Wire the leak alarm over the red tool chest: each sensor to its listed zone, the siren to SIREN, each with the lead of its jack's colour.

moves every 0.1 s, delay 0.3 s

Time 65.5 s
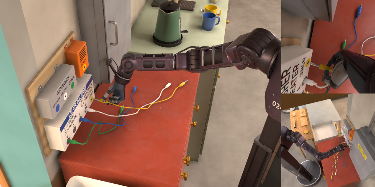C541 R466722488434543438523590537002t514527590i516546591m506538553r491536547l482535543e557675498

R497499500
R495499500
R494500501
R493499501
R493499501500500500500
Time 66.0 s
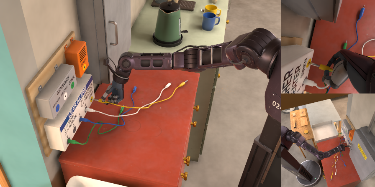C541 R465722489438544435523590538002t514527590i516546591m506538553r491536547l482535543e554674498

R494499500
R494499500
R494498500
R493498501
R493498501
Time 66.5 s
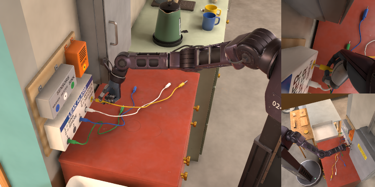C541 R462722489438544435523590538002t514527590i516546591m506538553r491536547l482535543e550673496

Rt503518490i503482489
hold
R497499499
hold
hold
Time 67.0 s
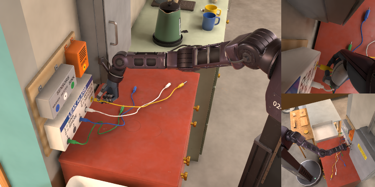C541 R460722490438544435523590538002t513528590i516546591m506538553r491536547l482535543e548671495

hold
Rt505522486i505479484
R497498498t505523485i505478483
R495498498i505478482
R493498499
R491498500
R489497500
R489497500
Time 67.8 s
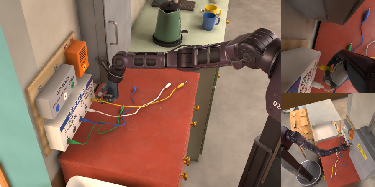C541 R459722490438544435524590538002t513528590i516546591m506538553r491536547l482535543e547671495

R490497500
hold
hold
hold
R500497502t503513494i503487493
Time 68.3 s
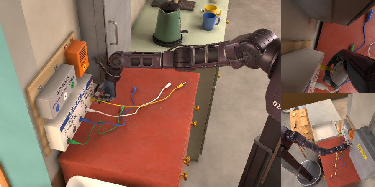C541 R457722491438544435524589538001t512528590i516547591m506538553r491536547l482535543e543670493

R508496505500500500500t501500500i500499500
R520493510t500498500i500502500
R533488512t500496499i500504499
R546482506t499491499i499511499m500499502r500500501l500500501e549497532
R551478497t500492501i498511500m500499505r500498505l501498502e553490535
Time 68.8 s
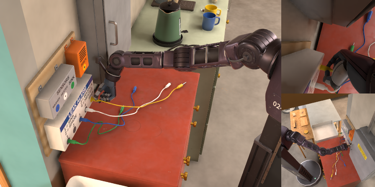C541 R457721491438544435524590538002t512527591i515547593m506538553r491536547l482535543e545670494

R545478492t501495501i499508500m500498506r500499504l501498504e545486529
R535482491m500499506l500499503e534490518
R518489493t501500500m500500504r500500502l500500502
Rm500501503l500501503
Rr500500502
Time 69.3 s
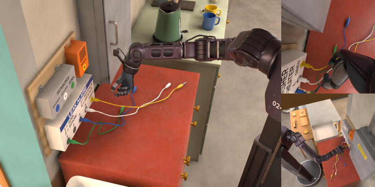C541 R477713494438544436524589538016t512519591i514559592m506536557r491534550l482533545e567668508

Rl500500501
Rr500500502l500500501
Rt501500501i500501502
Rt501495507i499507508
Rt500485513i498518513
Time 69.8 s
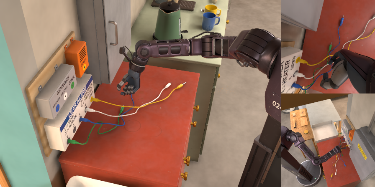C541 R481711492438544435524589538017t513519591i514560592m506537562r491534553l482533549e571666510

Rt501475512i499523510r500500501
Rt499477506i500519504
Rt499485500i501511499
hold
Rt499498499
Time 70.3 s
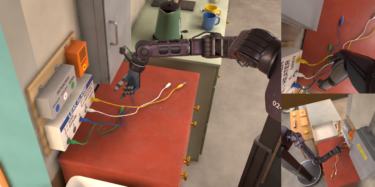C541 R482711492438544435524590538047t514500605i512582605m506537562r491534555l481534549e571666510

hold
hold
R500501500503498501500
R500504502507494504500e501506497
R500508504512490506500e502511494
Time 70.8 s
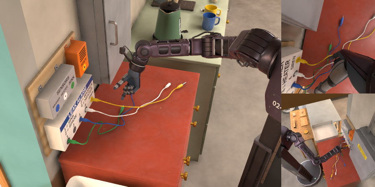C541 R481711492438544435524590538060t513490603i513589604m506537562r491534555l481534549e571666510

R500511505516486508500e503516490
R500514507522481509500e503518488
R500517508527477509500e503521484
R500519508531474508500e502524481
R500521507535472506500e502527477
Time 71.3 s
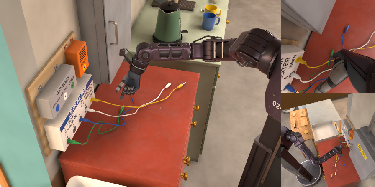C541 R481714495444550434508583556060t513490603i513589604m506537562r491534555l481534549e572670508

R501521506539470503500e501528473
R502521505542468500500e500529469
R502519504544467496500e499528466
R502517502545467492500e497527463
R503512500545469488500e495525460
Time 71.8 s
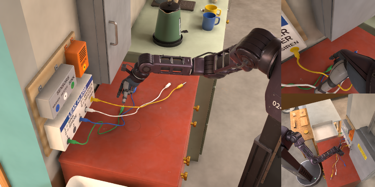C541 R482725500467580451466538586060t513490603i513589604m506537562r491534555l481534549e574682499

R503508497545471485500e495522458
R503502495543473482500e494519458
R503496493541475480500e493515459
R503491492537479479500e492512461
R502488491533483480500e492509465
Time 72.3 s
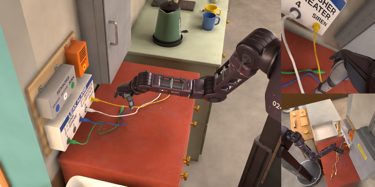C541 R484733502495599511424489564060t513490603i513589604m506537562r491534555l481534549e573695480

R502487491529486481500e493507469
R502486490525488483500e494504473
R502487491519491485500e495502478
R501489493514494490500e496501485
R501493496509497494500e497501491
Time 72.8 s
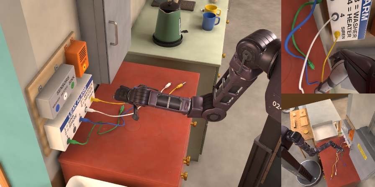C541 R486727500513575565405492529060t513490603i513589604m506537562r491534555l481534549e570701462

R501497498504499497500
hold
hold
hold
hold
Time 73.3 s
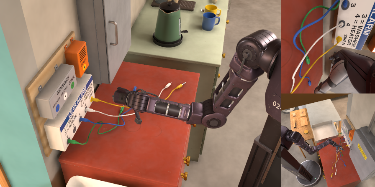C541 R486723498517560578402500521060t513490603i513589604m506537562r491534555l481534549e568701455

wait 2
R497510500t500516501i500490501l501499501
R493521501t500517501i500488501
R491527502t500515501i500487501
R491526502500500501500t500513500i500487500
R493521501t500514500i500487500
R495516500t500507500i500489500
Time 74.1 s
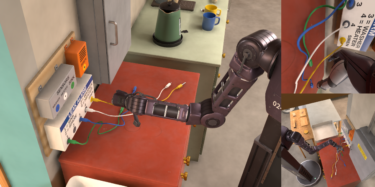C541 R485728499517560578402500521041t513504604i513578605m506537562r491534555l482533550e567701455

R498509500i500495500
Rt500501500i500495500
Rt500502500
R500499499t500500499i500499500
Rt501511498i501489498m500500499r500500499l500500499
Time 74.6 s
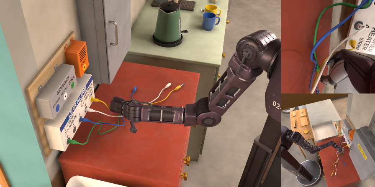C541 R482737500517560578402500521022t513516605i513563605m506537562r491534555l482533550e564700455

R500504501t500504500i500495500m500500501r501500500l500500499
R501513504500499500500l500501500
R502518505t499501501i499498501r500500501l500500501
R502515503t500503500i500496500
R501509500t500504500i500495500
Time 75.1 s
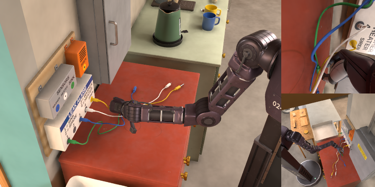C541 R481738500516560578402499521011t513522604i513555605m506537562r492534555l482533550e563700455

Rt500504500i501495500
Rt500504500i501495500
Rt500504500i501495500
Rt500501500i500498500
Rt500508498i501490497m500500499r500500499l500500499
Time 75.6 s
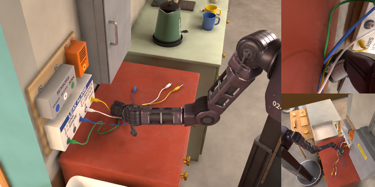C541 R482744501516560578402500520005t513526604i513550606m506537563r492534556l482533551e563700456

Rt502516495i503483493m500500497r500500497l501500498
R501500500i503484494
R501496500t501513496i502487495m500500497l501500498
R501488499t501514495i501485494m500500497r500500498l501500498
R499476496500498500500t501512496i501487495r500500498
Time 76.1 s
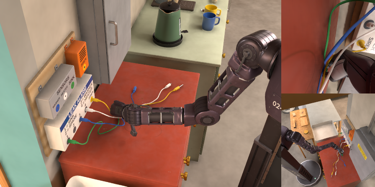C541 R482743501516560578402499520002t512527604i514548606m506537561r492534554l482533549e563700456

R497464491499495500500t501509497i501490496m500500497r500500498l500500498
R495458484499490501500r500500498l500500498
R492455477499485502500m500500497r500500498
R490457472499482502500t502512497i502488496r500500498l500500498
R489458471499481502500t502514496i502486495m500500498r500500498
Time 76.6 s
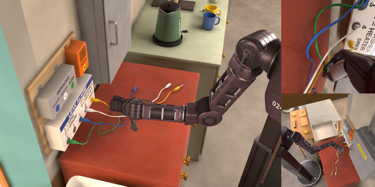C541 R481733499512561578401500516003t512527604i513547606m506537557r492534551l483533546e565700456

R489460471499480502500t502516495i503484494m500501498r500501498l500501499
R489462472499480502500t502518494i503482493l500501499
R490464475499480502500t503520493i504481491
R492467477499481503500i502480490r500501499l500501499
R493471480499480503500
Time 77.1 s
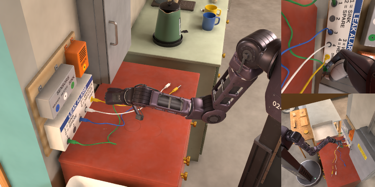C541 R475712486485563577401496484002t512527604i514547606m506538553r492534548l482533544e568701459

R493474482498480502500
R494476484498480502500
R495478486498481502500
R496481487499480502500t505518494i503484493r499501499l500501500
R496482488499480502500t505512496i502489496
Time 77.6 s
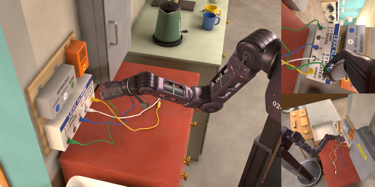C541 R470697475458563565413492452002t510527604i514547605m506538553r492535547l482535543e567698470

R497483489498480503500t504510497i501491497
R497484490498480503500
R496485490498480502500
R496486491498480502500
R495486491498481502500
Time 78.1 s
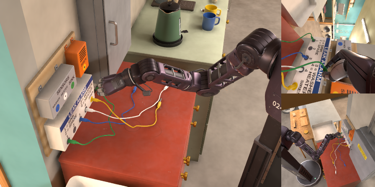C541 R467688469436562546434487426003t512527605i513547606m506538553r491536547l481536543e566691484

R495487492499482502500
R494487493499484502500
R493489494499485502500
R489491496499488501500
R484494499499492501500
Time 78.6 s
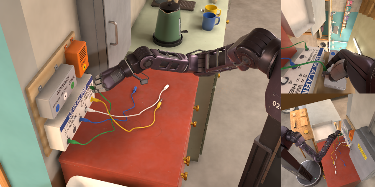C541 R464682464423560522462484409003t513527605i513548606m506538553r491536547l481536543e564679498

R483497501
R485498502t501510497
R490499501
hold
hold
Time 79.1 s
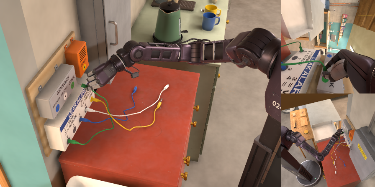C541 R457678463420559509476482405003t513527605i513548606m506538553r491536547l481536543e558670503

hold
hold
hold
R501500498
hold
hold
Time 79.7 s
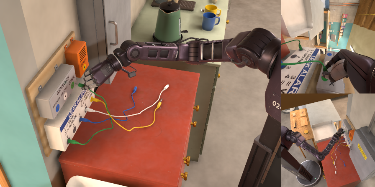C541 R455678464420559509476482405003t512527605i513548606m506538553r491536547l481536543e556669503

R501500498
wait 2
R500499498500499497500t501513496i502486495
R499498498499499495500t501514496
R498498499498499493500
R497498499498499491500i503486494
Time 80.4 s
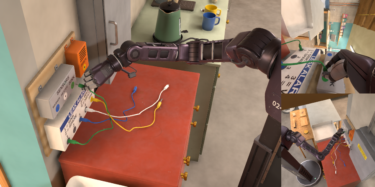C541 R455679464420559509476482405003t512527604i513548606m506538553r491536547l481536543e556669503

R498498498498499491500
R498498498498499492500
R499498499498499494500
R499498499499499495500t504515495
R497498500
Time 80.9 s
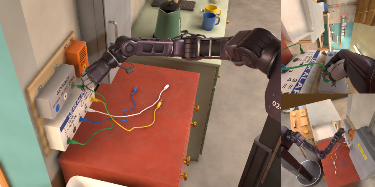C541 R454678463428570506475482405003t510527605i515546606m506538553r491536547l481536543e551664503

R496499500500500499500
R495500500
R495500500t505514496i500487495
R495500500
R493500501t506518494i501485494
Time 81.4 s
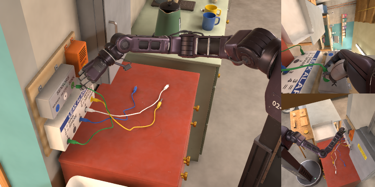C541 R452678464433574504475482405002t510527604i516547606m506538553r491536547l481536543e548661503

R491501502t506521492i503482492
R490501502t504524490i503480490
R491500502t504527489i503477489
R490500502t503530487i505476488
R490501502t503532485i504477487
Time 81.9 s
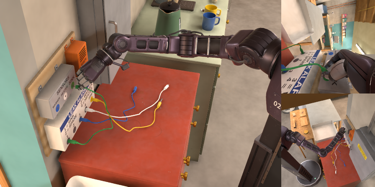C541 R451678464433574504475482405003t514526605i514546605m506538553r491536547l481536543e546660502

R489501501
Rt503523489i504480488
hold
Rt502500502i499502502m499499509r500498509l501497507
Rt503501502
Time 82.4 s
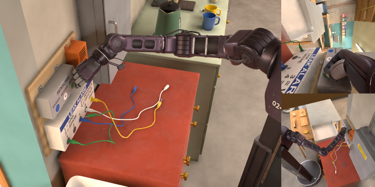C541 R446679465433574504475482405000t511534602i515540603m506538553r491536547l481536543e544659501

Rt503503501
Rt502510497i501492497m500500502r500500502
Rt502506498i501494498m500500498r500500498l500501498
Rt502506498i501495498l501500498
Rm500500497r500500498
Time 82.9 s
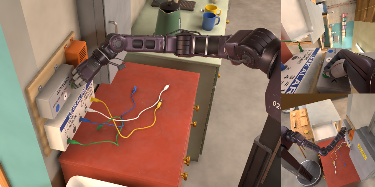C541 R447678465432574504475482405000t511533605i514543605m505537562r491534555l482533550e544659501

Rt502505498r500500498l500501498
R502500499i501496499l500500499
R509500497t501500499i500501500
R518501495t501492500i499510501m500500502r500500502l500500501
R530502492t501486500i498516500m500500504r500500504l500500502
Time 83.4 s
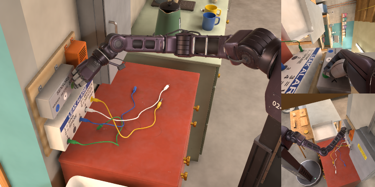C541 R447679465432574504475482405000t511534604i514542605m505537558r491534552l482533547e544659501

R538505492501499501500i498517500l500500502
R544513499503497502500
R544522508505495504500l500500501
R541530517507493506500
R537534522508492507500
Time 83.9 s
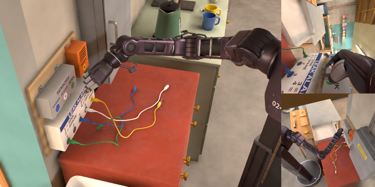C541 R459680462432573504476483404012t512521604i513556606m505537562r491534555l482533549e552664504

R534537524509491507500l501500501
R530537523509492506500
R525539520507493505500
R519539516506494505500
R510537509
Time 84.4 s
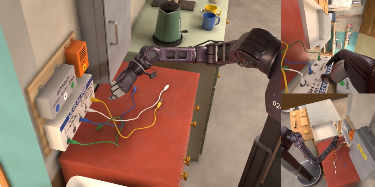C541 R478696472424565504490493401016t512519604i513559605m505537562r491534556l482533550e575674506

R503532503
R498526500t500501500
R498518499501500500500
R499510499
hold
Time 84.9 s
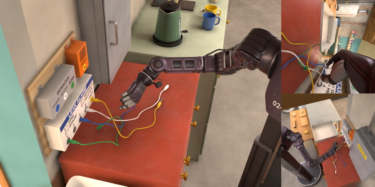C541 R484713479420560503496500400016t512519604i513559605m505537562r491534556l482533550e584680502

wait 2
R500500498
Rt500504500i500496500
R500504500500497499500t501506499i501494499r500500499l500500499
R499508502500494498500t500503500i500497500l500500499
R498512503500490497500t501508498i501492498m500500499
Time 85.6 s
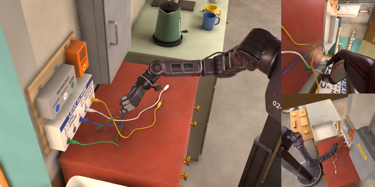C541 R484717479420560503496500400015t512520604i513559605m505537562r491534556l482533550e584682500

R497515504500488497500t500499501i499500501m501500500l500500501
R497517504500488497500t501507498i501492498m500500499l501500500
R497519503500490498500t499496501i499503501m500500501l500500501
R496519501500493498500
R496518499
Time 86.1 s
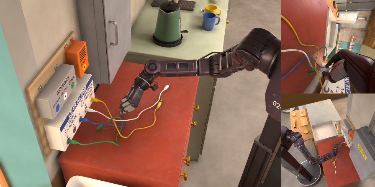C541 R483722480422563494508500400004t513527603i513552605m505537562r491534555l482533549e578682500

R496516498
R497511498501500500500
R499506498
R500502499
hold
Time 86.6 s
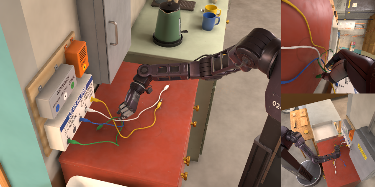C541 R481731481425564485519499402009t512524604i513554605m505537563r491534555l482533550e570683496

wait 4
R500499499
hold
hold
hold
Rt500505500i500495500
hold
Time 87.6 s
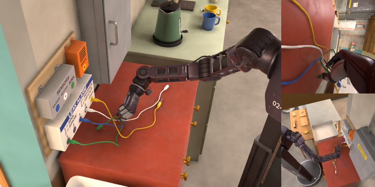C541 R481733481425565486519500402009t512524604i513555606m505537563r491534555l482533550e569683496

Ri500495500
Rt500504500i501494500
Rt500504500i501495500
Rt500504500i501494499
Rt500504500i501494499
Rt500504500i501494499
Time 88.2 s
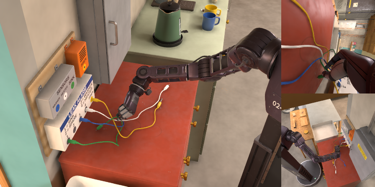C541 R481733481425564486519500402000t512529604i513548606m505537563r491534555l482533550e569683496

Rt500505500
Rt500507500i501494498
Rt500507499i500496499
Rt500508497i501491497m500500499l500500499
Rt501513495i502484494m500500497r500500498l501500498
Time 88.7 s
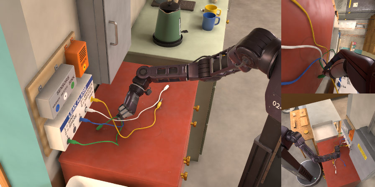C541 R481733481425564486519500402000t513532605i514545606m505537563r491534555l482533550e569683496

Rt502518492i504480491
Rm500500497r500500498l501500498
Rm500500497r500500498l501500498
Rr500500498
Rm500500497r500500498l500500498
